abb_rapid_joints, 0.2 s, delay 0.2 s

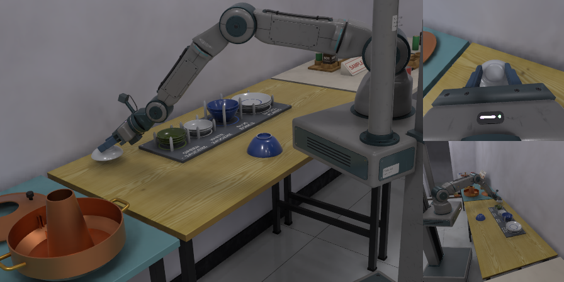R joints -46 72 1 68 -2 -18 0, 616 600 62, 57 63 -53, 74 -67 0, 50. Torso joints 573. Base. Camera -896 1017 679, 82 -43 -38, -49 -87 -8
MoveAbsJ [-46.3,72.2,1.2,67.6,-1.9,-17.8,0.0], vmax, fine, tool0;
g_MoveTo 50.5;
Set_torso [572.5];
Set_base [0.0,0.0,0.0];

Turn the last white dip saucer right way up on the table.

MoveAbsJ [-48.1,65.8,-1.2,73.0,-2.4,-8.0,-2.0], vmax, fine, tool0;
g_MoveTo 40.6;
